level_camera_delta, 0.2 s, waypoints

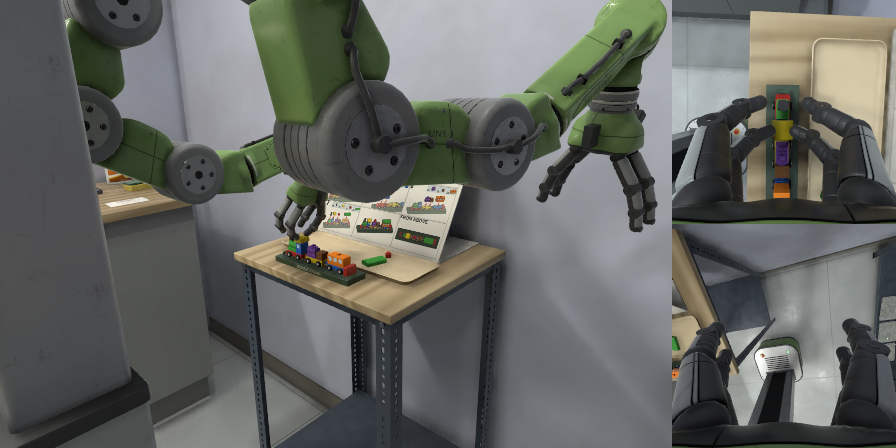R 398 184 689, 3 99 16, 56 12 -82, 126, tips 18 -74 147, 18 74 147, -18 74 147, -18 -74 147. L -102 306 1012, -30 90 31, 71 -1 71, 37, tips 18 27 147, 18 -27 147, -18 -17 143, -18 15 144. Base. Camera 389, -1 28 96, 100 4 0

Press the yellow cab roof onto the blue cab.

R500500501500500500500 L500505500501500501500i500500500m500506496r500495496 B500500500
